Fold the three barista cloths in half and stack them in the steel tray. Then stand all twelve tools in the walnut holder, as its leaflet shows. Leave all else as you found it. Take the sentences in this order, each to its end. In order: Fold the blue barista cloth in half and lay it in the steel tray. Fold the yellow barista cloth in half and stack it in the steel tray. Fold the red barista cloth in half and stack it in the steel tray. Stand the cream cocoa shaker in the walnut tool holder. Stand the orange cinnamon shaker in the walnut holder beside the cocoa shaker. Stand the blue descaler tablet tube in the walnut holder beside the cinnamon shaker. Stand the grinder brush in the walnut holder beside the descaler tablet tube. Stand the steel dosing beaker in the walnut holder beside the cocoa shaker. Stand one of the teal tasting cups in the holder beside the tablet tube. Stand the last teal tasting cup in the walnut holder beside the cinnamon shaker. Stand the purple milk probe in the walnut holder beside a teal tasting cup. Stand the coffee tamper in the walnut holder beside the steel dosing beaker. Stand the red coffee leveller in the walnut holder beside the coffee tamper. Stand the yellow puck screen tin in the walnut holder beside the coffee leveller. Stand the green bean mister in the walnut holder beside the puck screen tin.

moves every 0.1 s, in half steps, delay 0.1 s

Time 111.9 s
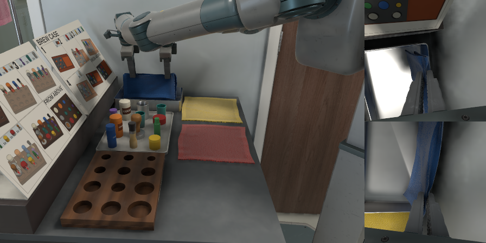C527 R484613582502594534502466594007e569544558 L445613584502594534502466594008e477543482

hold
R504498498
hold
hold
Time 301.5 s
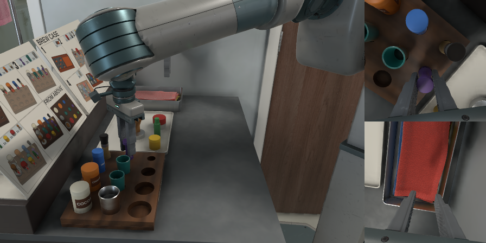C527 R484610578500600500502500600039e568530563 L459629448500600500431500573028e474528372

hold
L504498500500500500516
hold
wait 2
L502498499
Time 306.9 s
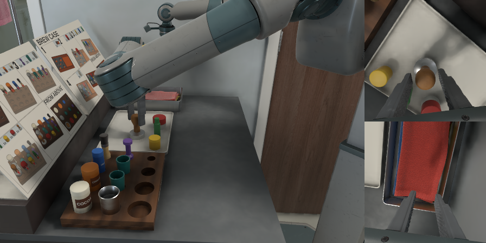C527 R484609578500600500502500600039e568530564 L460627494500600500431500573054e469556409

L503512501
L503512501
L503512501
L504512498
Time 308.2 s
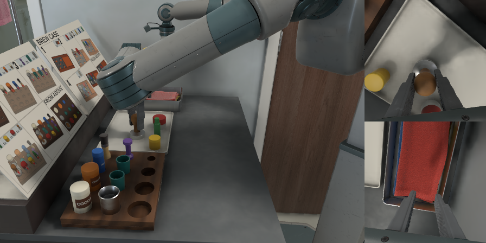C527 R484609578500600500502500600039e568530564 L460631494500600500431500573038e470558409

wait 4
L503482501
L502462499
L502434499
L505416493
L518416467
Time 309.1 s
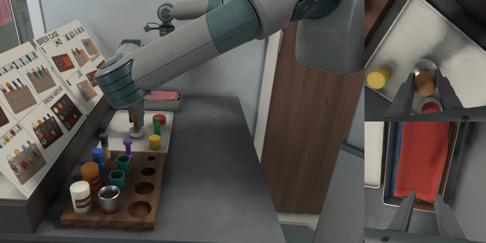C527 R484610578500600500502500600039e569530564 L460624494500600500431500573038e468555408

L531430437
L544456410497500499500
L551478394
L553490389
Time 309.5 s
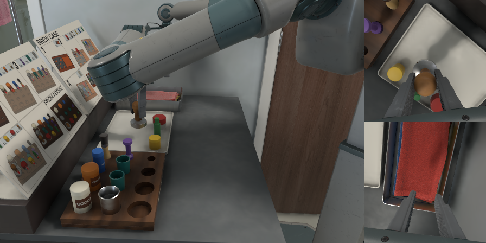C527 R484610578500600500502500600039e569530564 L465615484500600500431500573038e468547396

L554494386
L550496383
L542496381
L531496378
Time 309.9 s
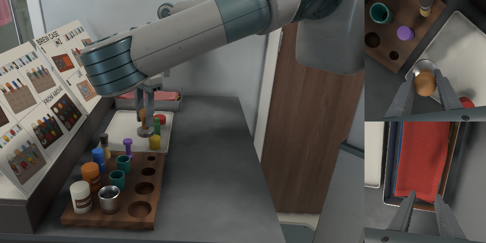C527 R484609578500600500502500600039e568530564 L473615465500600500431500573038e472534378

L521494377
L513494374
L507494375
L502494375
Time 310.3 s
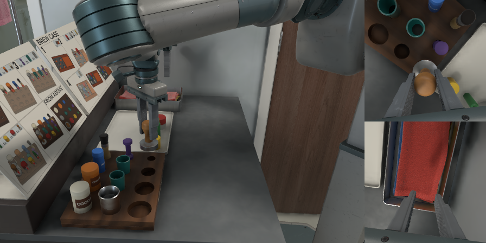C527 R484609578500600500502500600039e568530564 L476615444500600500431500573038e477512365

L499494375
L499494375e541376471
L498494373e544392476
L499494375
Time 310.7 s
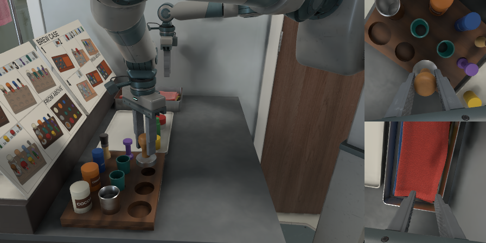C527 R484609578500600500502500600039e568530563 L476615424500600500431500573038e484490359

L499494375
L500494379
L498496389
L500506409
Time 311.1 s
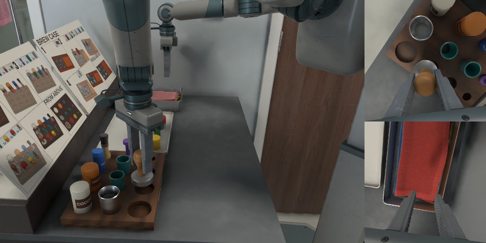C527 R484609578500600500502500600039e568530563 L475615403500600500431500573038e491476358

L501520431
L503530460
L503530480
L503520494
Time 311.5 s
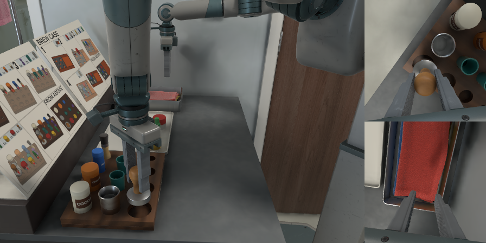C527 R484609578500600500502500600039e568530563 L475619392500600500431500573038e491476358

hold
hold
hold
hold
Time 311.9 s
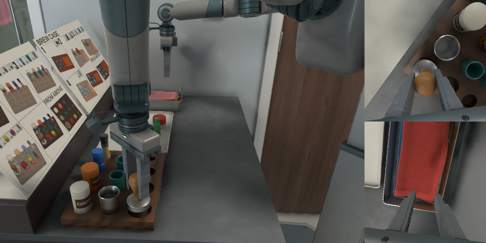C527 R484609578500600500502500600039e568530564 L475621392500600499431501573038e490477357

L504502500
L504506500
L504510500
L504510500
L504508500
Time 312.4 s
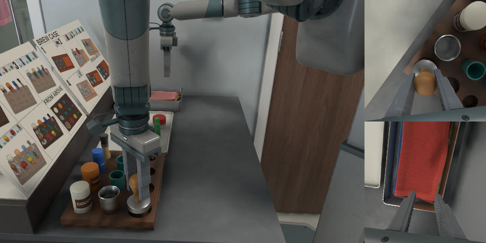C527 R484610578500600500502500600039e568530563 L475623392500600499431501573038e489479357

L504508500
L504508500
L504508500
L504508500
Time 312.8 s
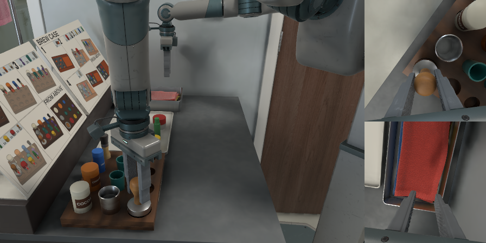C527 R484609578500600500502500600039e568530563 L475625392500600499431501573038e489481357

L503506501
L503508501
L503508501
L504508500
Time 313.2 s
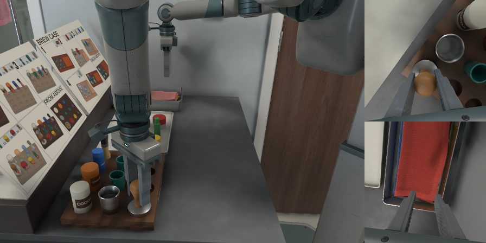C527 R484609578500600500502500600039e568530564 L475627392500600499431501573038e488483357

L504506498
L504506498
L504508500
L504508500
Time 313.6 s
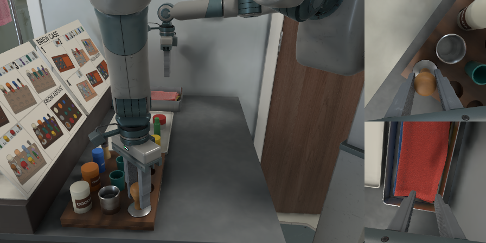C527 R484609578500600500502500600039e568530564 L475629392500600499431501573038e487484357

L503496501
hold
hold
hold
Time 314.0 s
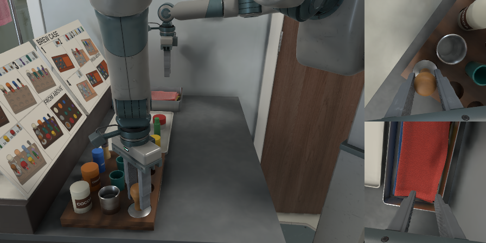C527 R484610578500600500502500600039e568530563 L475629392500600499431501573038e487484357

hold
L504496500
L504498500500500500515
hold
hold
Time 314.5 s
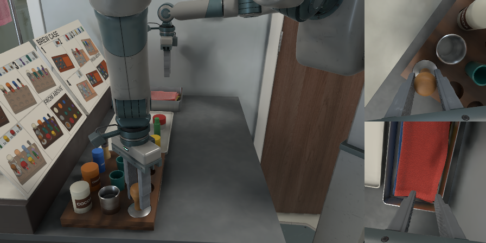C527 R484609578500600500502500600039e568530563 L475629392500600499431501573053e487484357

hold
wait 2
L503480501
L503460501501500502500
L504430503
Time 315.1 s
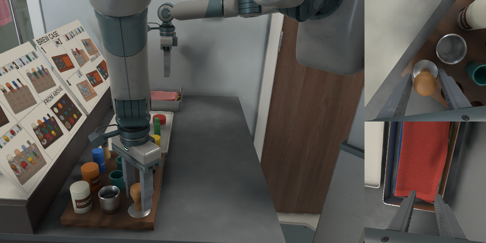C527 R484610578500600500502500600039e568530563 L475628392501600499431501573053e488482357

L505414509
L506420540
L508440576502500499503
L507468608502500499500
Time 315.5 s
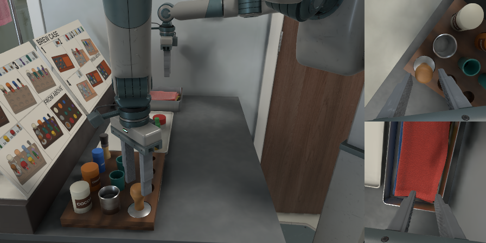C527 R485609578500600500502500600039e568530563 L476614397500600500431500573055e491472359

L507488624
L509500632
L510504634
L510504634
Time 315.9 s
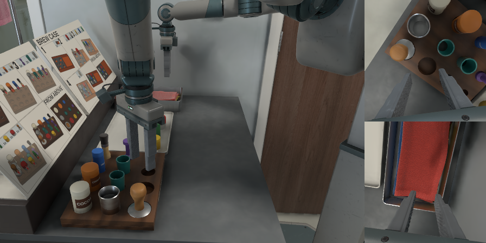C527 R484610578500600500502500600039e568530563 L476613416500600500431500573056e485485360

L508504635501500502504
L508504635
L508504635
L507504633
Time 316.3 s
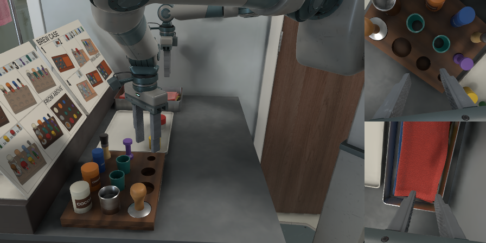C527 R484609578500600500502500600039e568530563 L477614441500600500431500573060e478510364

L507504633e466670583
L510504634
L511504636501500502504
L510504634
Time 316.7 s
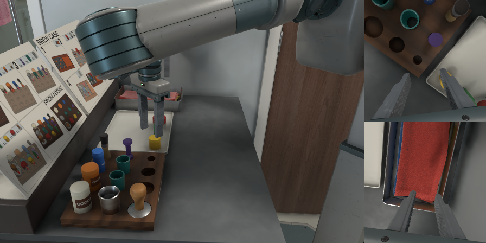C527 R484609578500600500502500600039e568530563 L478615460500600500431500572062e472537379

L508504635
L508504635
L510502634
L510496634
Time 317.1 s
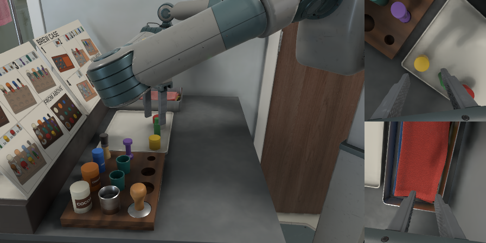C527 R484610578500600500502500600039e568530564 L479616483500600500431500573064e470554401

L509490632
L509494623
L505504609
L505528575
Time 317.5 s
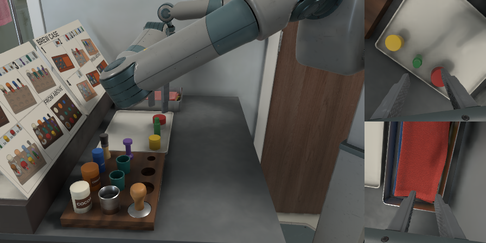C527 R484610578500600500502500600039e568530564 L479616504500600500431500572064e470562423

L504548541
L504554516
L502546504
L503528501
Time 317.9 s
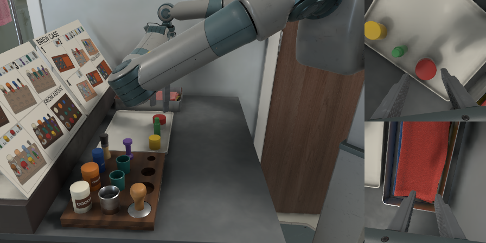C527 R484610578500600500502500600039e568530564 L480623512500600500431500572064e472566428

hold
hold
hold
L502498499
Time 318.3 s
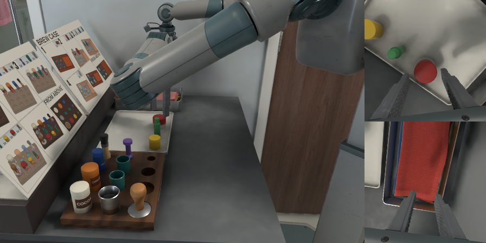C527 R484609578500600500502500600039e568530564 L480626512500600501431499573064e472566427

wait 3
L502502499
L502508499499500498500
L502512499
L502512499
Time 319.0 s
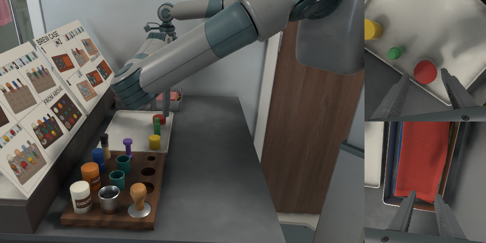C527 R484609578500600500502500600039e568530564 L480627512500600500431500573064e473567427

L502512499498500501500
L502512499
L503512501
L502512499
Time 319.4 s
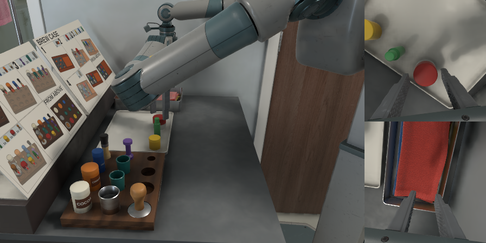C527 R484610578500600500502500600039e568530564 L479630512500600500431500573064e473567428

L502512499
L502512499
L502512499
L503512501
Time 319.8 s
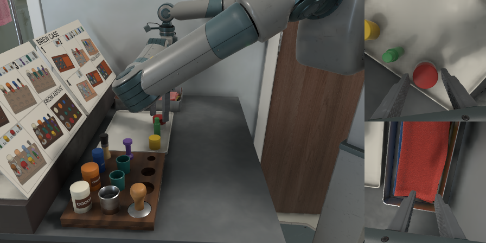C527 R484609578500600500502500600039e568530564 L479632512500600499431500573064e474568427

L502514499
L503514501
L502512499
L503510501
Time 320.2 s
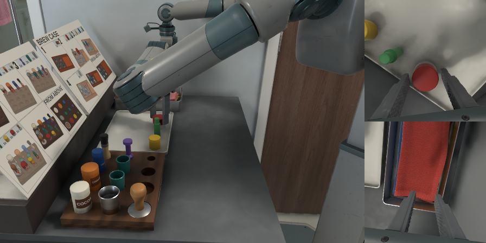C527 R484610578500600500502500600039e568530564 L479635512500600499431500573064e474569427

hold
hold
hold
L504498498
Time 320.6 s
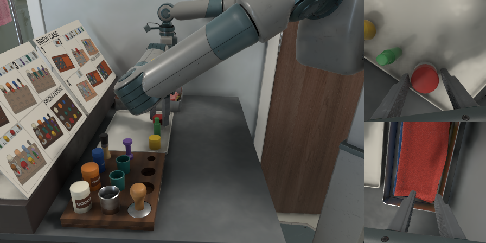C527 R484610578500600500502500600039e568530564 L479636512500600499431500573064e475570427

hold
L504498498500500500495
hold
L502496499500500500495
hold
L502496499500500500495
